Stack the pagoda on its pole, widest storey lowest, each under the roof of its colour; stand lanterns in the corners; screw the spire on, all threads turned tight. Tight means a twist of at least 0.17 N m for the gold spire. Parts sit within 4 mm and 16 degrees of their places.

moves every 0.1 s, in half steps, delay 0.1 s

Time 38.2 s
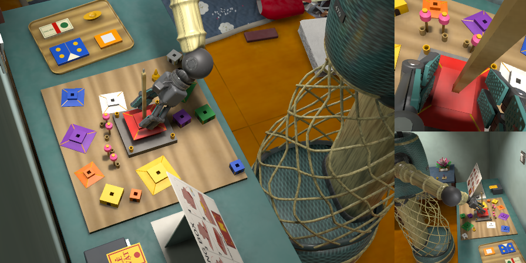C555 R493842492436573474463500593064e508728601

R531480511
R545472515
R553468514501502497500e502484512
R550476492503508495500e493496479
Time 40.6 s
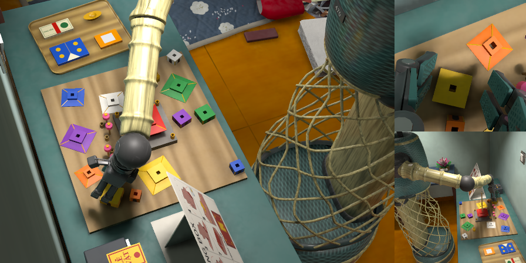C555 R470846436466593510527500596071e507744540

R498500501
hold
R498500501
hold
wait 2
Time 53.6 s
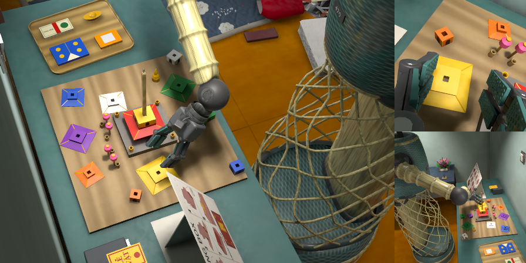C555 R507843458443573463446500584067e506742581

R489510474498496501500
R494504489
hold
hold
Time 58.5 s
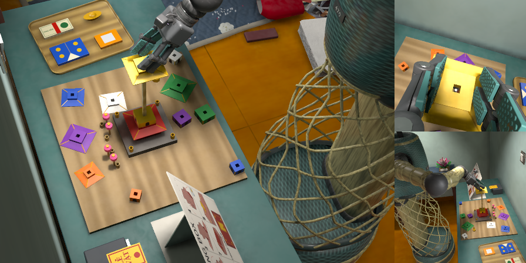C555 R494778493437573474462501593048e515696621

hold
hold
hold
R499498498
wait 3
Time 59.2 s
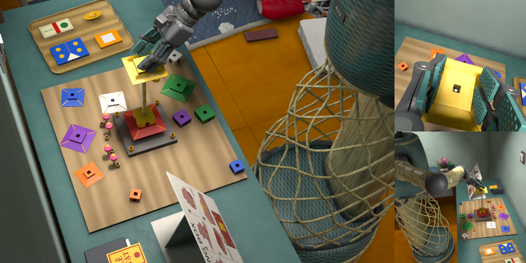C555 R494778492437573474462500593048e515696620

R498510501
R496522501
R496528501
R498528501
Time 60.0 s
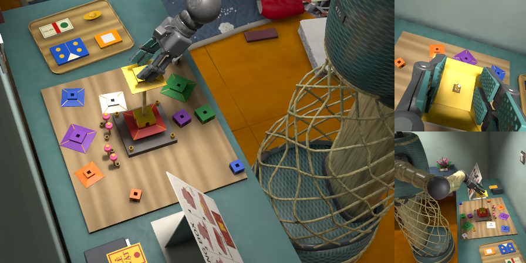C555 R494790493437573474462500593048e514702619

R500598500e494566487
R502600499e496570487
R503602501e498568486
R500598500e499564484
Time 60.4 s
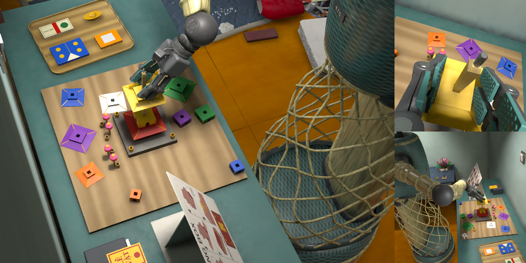C555 R493811492437573474462501593048e512716616

R500590500
R502578499
R502554499
R500532500501500502511
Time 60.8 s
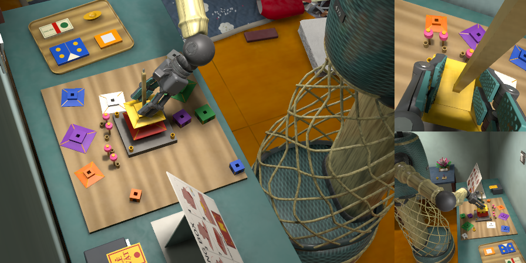C555 R493830492437573474462501593048e512729612

R500514500
hold
R500498500
hold
hold
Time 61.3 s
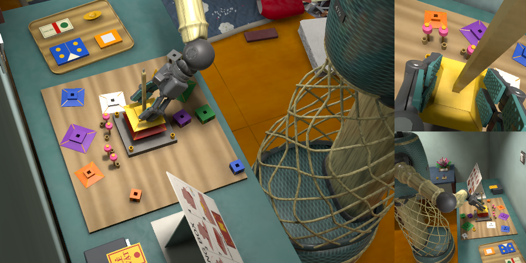C555 R493833493436573474462500593059e512732611

R512492504
R527482510
R545472517
R558470523502498499507
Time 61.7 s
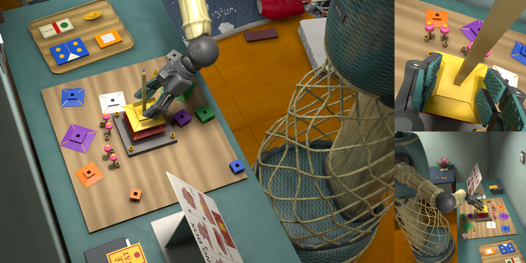C555 R497830494436573474462500593059e513731613

R569486524502494499500
R575510522500490500500
R579534523500488500500
R581548524500486500500
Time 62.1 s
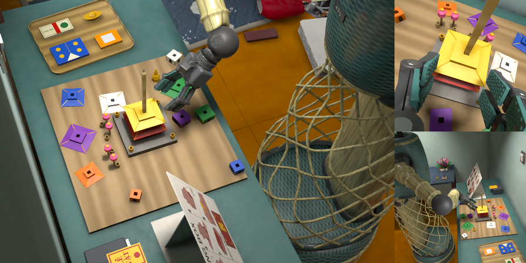C555 R513829499438573471457500590066e515731618

R583552521500486500500
R581552522500488500500
R574546520500490500500
R564538517500492500500
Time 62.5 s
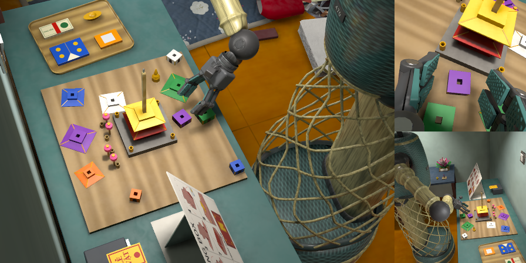C555 R530840504441573465449500586066e519741621

R546526512499494498500
R527514506499496498500
R513506502
hold
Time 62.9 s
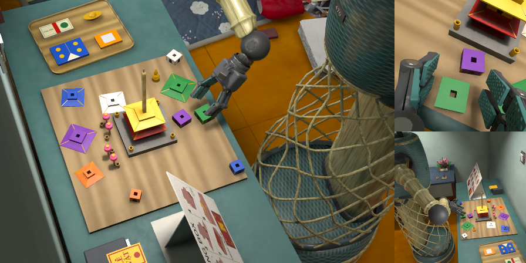C555 R539845507443573462445500584066e522747623

hold
hold
R500510500
R500522500500498500500
R500532500
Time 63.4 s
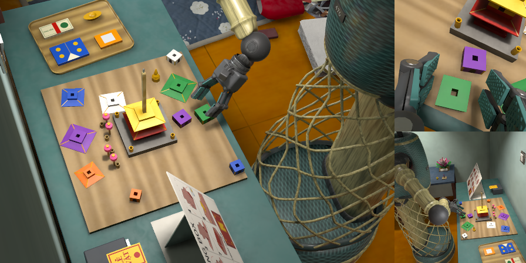C555 R539847507443573462445500584066e522747623

R500536500
R502528499
R500518500
R500508500
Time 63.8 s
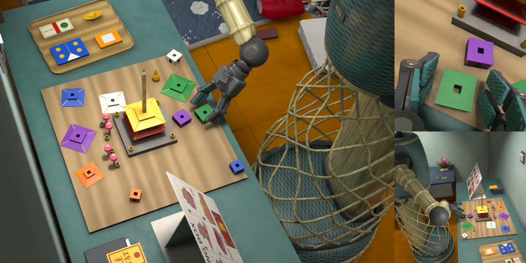C555 R539853507443573462445500583066e523751621

hold
hold
R502500499500500500478
hold
hold
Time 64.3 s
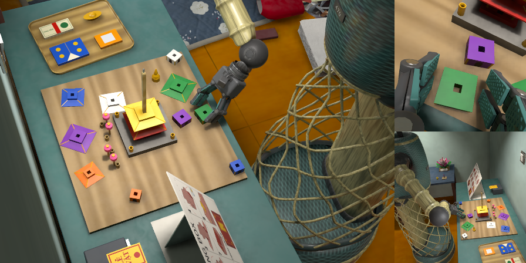C555 R539854507443573462445500583064e523752621

hold
hold
hold
R500484500
R497464499
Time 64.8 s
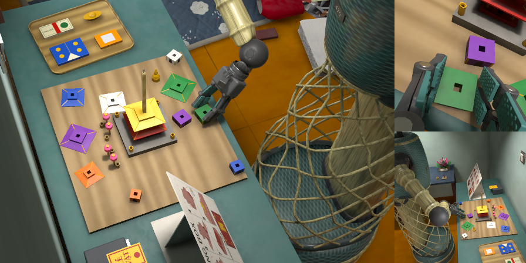C555 R539854507443573462445501583047e523752621

R491438497
R483416493503502501500
R473406488502504499500
R466406486500506500500
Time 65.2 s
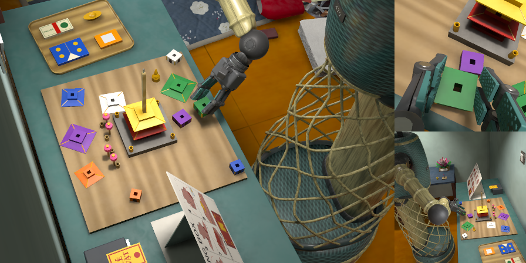C555 R537841506443573462445500584047e522744624

R459406484500506500500
R457406485500506500500
R453408484500506500500
R452410482501506502500
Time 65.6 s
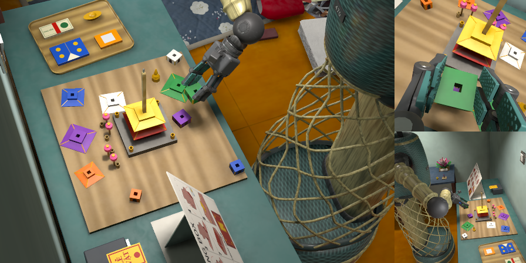C555 R529821503442573465449500586047e519729625

R450410481501506502500
R450412481500508500500
R448412481500508500500
R446414482498506501500
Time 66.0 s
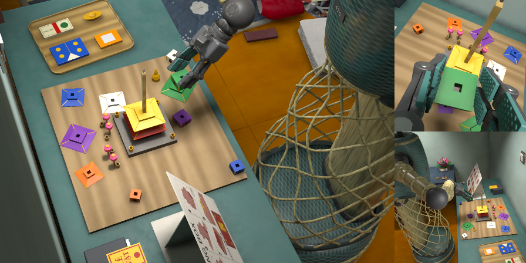C555 R518801500440573468453500588047e517714624

R441416479498506501500
R438424478500508500500
R436444479500508500500
R438466478501508502500e493480484
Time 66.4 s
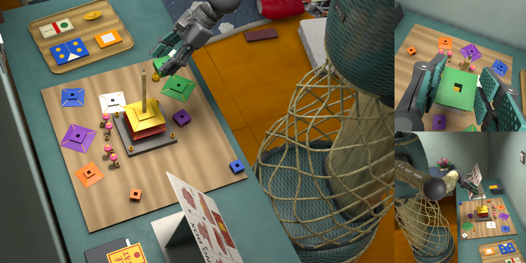C555 R505783496439573471458500591047e516700623

R453486486501506502500
R472500492
R486504496
R497502499500502500500
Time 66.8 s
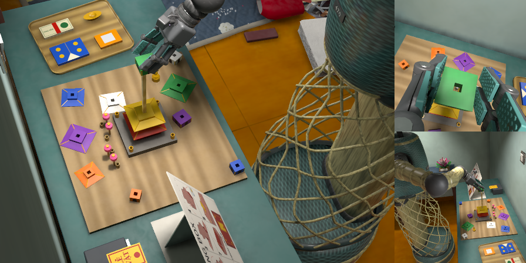C555 R495779492437573474461500592047e515697620

hold
hold
R496510501
R492520502
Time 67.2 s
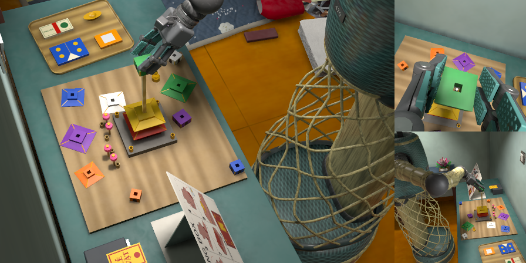C555 R494779492437573474462500593047e515697620

R494524500
R499526498
R502530499
R502536499
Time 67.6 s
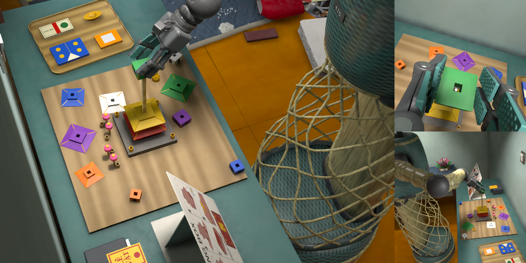C555 R493785492437573474462500593047e514700619

R502556499
R502576499
R500590500
R502594499
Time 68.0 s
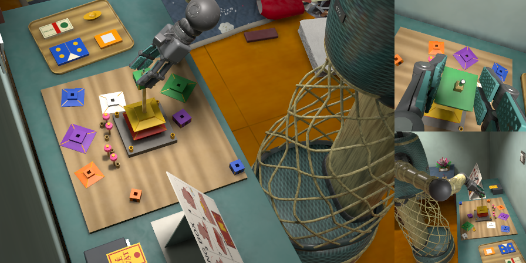C555 R493797492437573474462500593047e513708617

R503596501
R501596502
R500586500
R502574499
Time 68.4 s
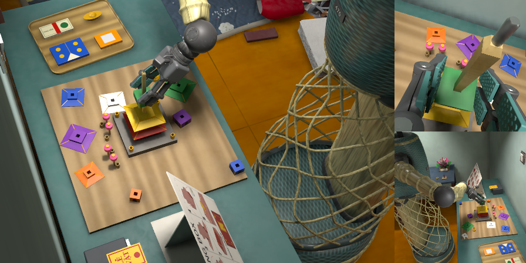C555 R493818492437573474462500593047e512721614

R500550500
R500530500500500500510
R500512500
R502502499
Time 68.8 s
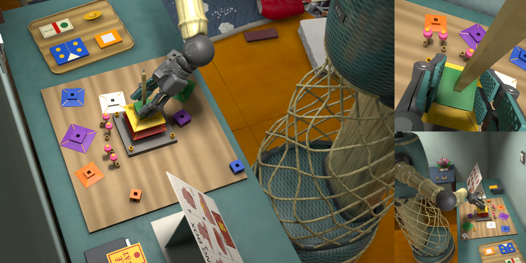C555 R493830492437573474462500593053e512729611

hold
hold
hold
R512492504
R527484510
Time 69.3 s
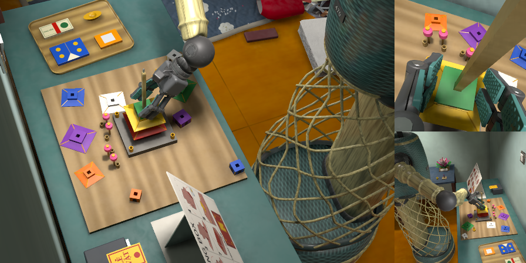C555 R493830492437573474462500593057e512729611

R541474516e510498524
R549470522500498500500
R547480529500490500500
R541494535500480500505
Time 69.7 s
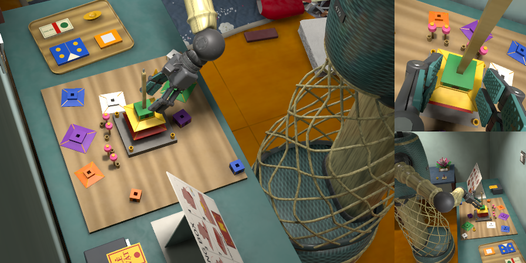C555 R501825496437573474462500592057e514728616

R533512542500472500500
R526524548500468500500
R524532553500466500500
R520534555500466500500
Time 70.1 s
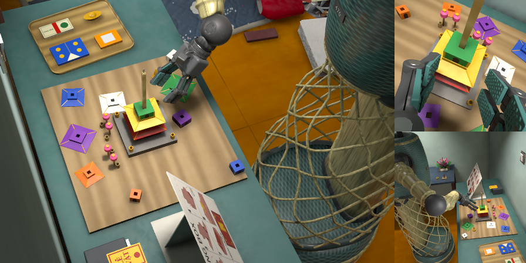C555 R509827505443573462445500583062e521725629

R519538557500466500500
R520542561500464500500
R521544565500464500500
R522544567502466499500
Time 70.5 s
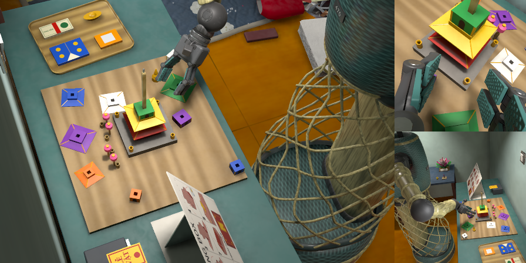C555 R513835517454573449425500566062e531722644

R522540560501470497500
R519532551499472498500
R514522535500480500500
R509514520500488500500
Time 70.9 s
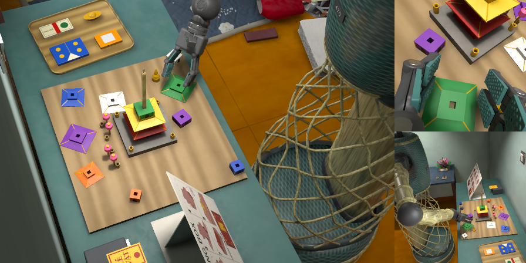C555 R518844531468573439411500546062e541721655

R504506507
R501502502
hold
hold
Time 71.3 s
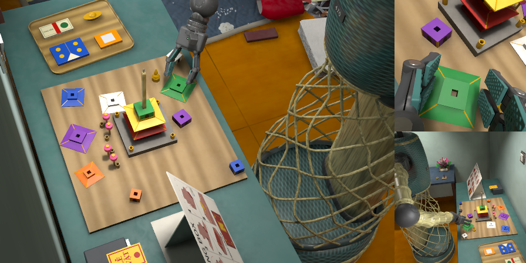C555 R519846534472573438409500542062e543721657

R498514501
R498530501
R499534498502498499500
R500528500
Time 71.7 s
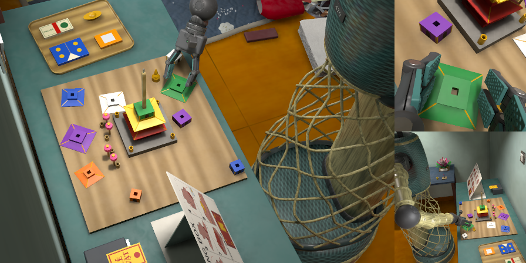C555 R519850534472573438409500541062e543723656

R500516500500500500500
hold
hold
R499500498500500500479
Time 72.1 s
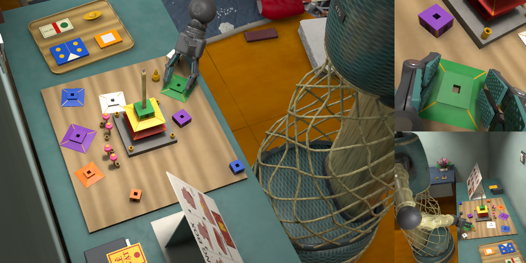C555 R519853534472573438409500541062e542726655

R499500498
hold
hold
hold
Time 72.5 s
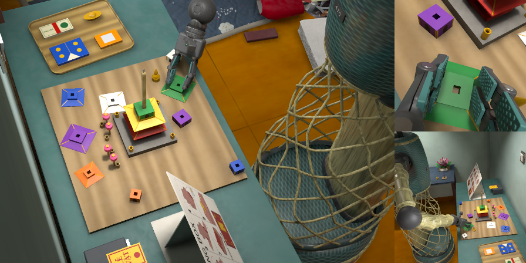C555 R518853534472573438409500541043e542726655

hold
R502482499
R501460497500502500500
R497430490500506500500
R495406485500508500500
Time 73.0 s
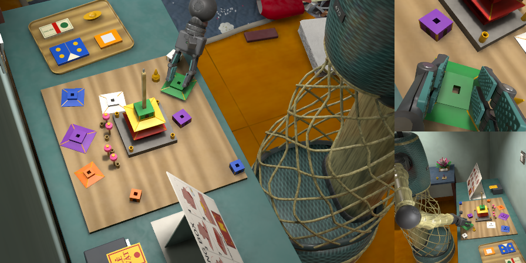C555 R519849534472573438409500542043e542723656

R492394475500512500500
R489394468500518500500
R488396462500522500500
R486398458500524500500e477440476
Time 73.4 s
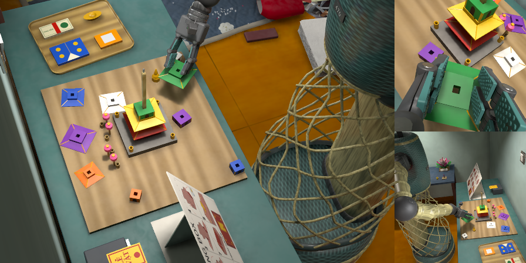C555 R517827529466573441413500550043e541708656

R483400455500524500500
R482402451500524500500
R481402449500526500500
R479406448500528500500
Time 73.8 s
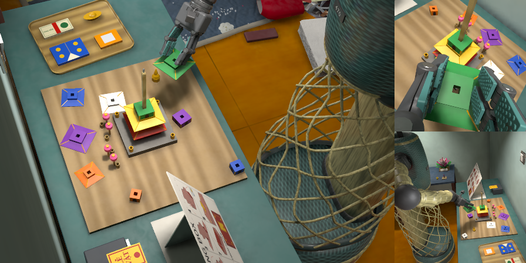C555 R513805520456573448424500565043e536695650

R475408443500528500500
R469412438500528500500
R462422435500530500500
R457436432501532502500
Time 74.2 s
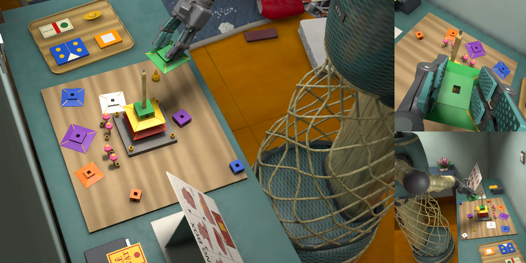C555 R508785508446573459440500580043e527683636

R452464436501528502500
R450490445498524501500
R461508464498516501500
R475512481501510502500
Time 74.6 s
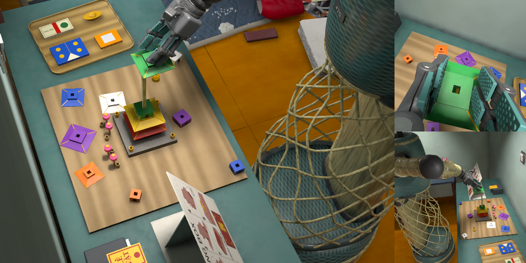C555 R498777495438573471458500591043e517676616

R489506493501504502500
R499502498
hold
hold
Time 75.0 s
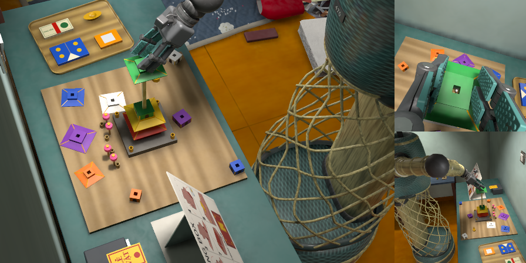C555 R494778492437573474462500593043e514677611

R496508501
R492518502
R494522502
R498524501
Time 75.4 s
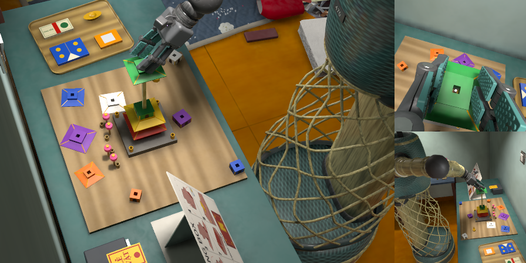C555 R493780493437573474462500592043e514679611

R500526500
R502532499
R502546499
R500562500
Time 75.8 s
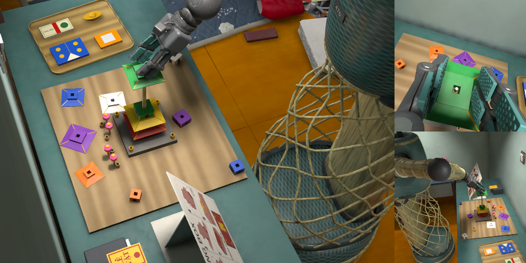C555 R493786493437573474462500592043e513683610

R500578500
R502588499
R503592501
R500588500
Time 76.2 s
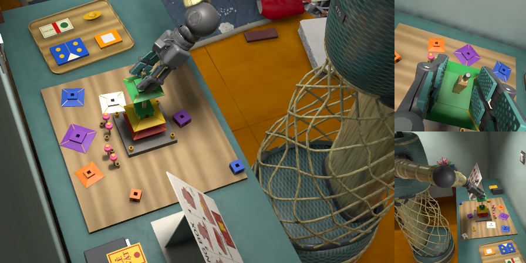C555 R493803493437573474462500592043e509695607

R500578500
R500564500
R500544500
R501526502500500500511
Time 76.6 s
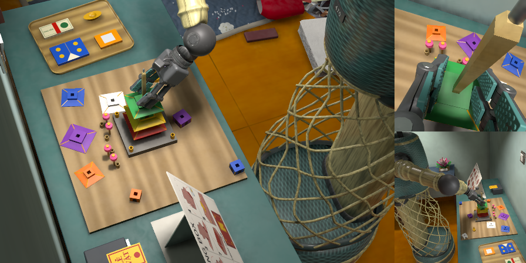C555 R493820493437573474462500592043e507708604

R500512500
hold
hold
R502498499
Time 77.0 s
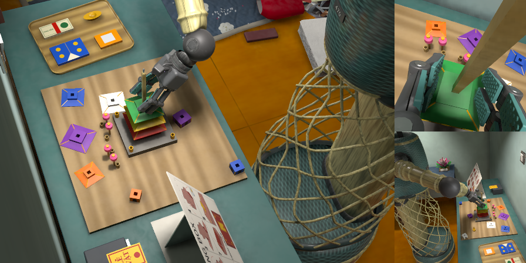C555 R493824493437573474462500592054e507711603

hold
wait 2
R512492504
R524484509
R539476517
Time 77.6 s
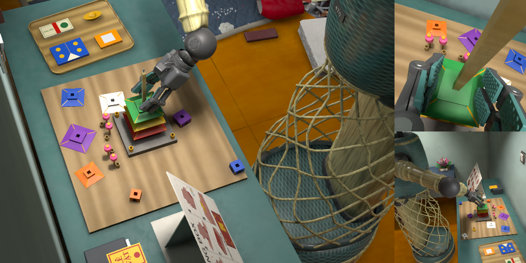C555 R495822493437573474462500592054e507711604

R550472519e505484515
R550484519500496500500
R547504516500490500507
R549538515502484499500
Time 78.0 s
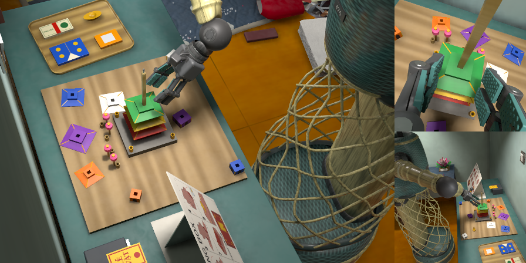C555 R505818498437573472460500592054e509708607

R549564514502478499500
R546580512500476500500
R544582513500478500500
R539574510500482500500
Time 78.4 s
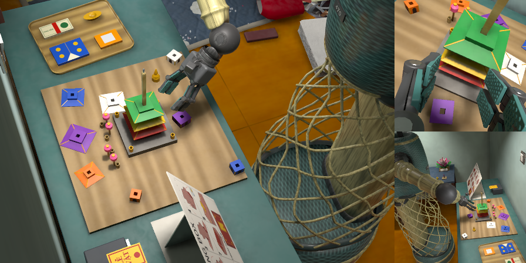C555 R515833501443573463446500584061e510717610

R530560507500484500500
R518542505500490500500
R513526502499494498500
hold
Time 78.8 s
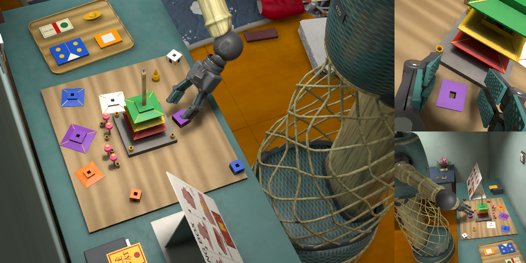C555 R521844502446573458438500578061e512726611

hold
R500500500
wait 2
R500508500
R500520500
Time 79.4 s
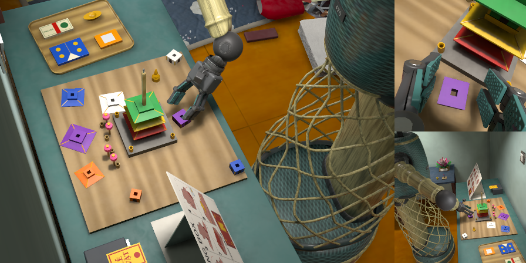C555 R521845502447573457437500578061e512727612

R502532499500498500500
R502536499e498522488
R501530502
R500518500
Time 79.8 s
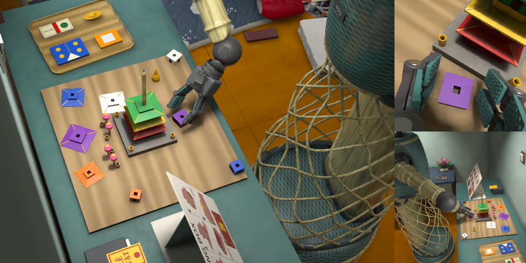C555 R521852502447573457437500577061e512731610

R500508500
hold
hold
R500500500500500500478
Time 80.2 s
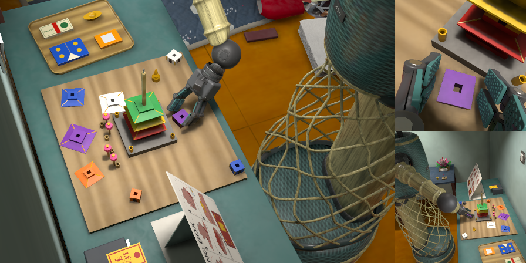C555 R521854502447573457437500577061e512733610

hold
hold
hold
hold
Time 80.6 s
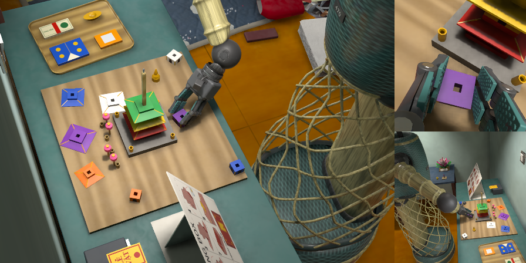C555 R521854502447573457437500577042e512733610

hold
R502482499
R499462498
R497432497500502500500
R492408496501504502500
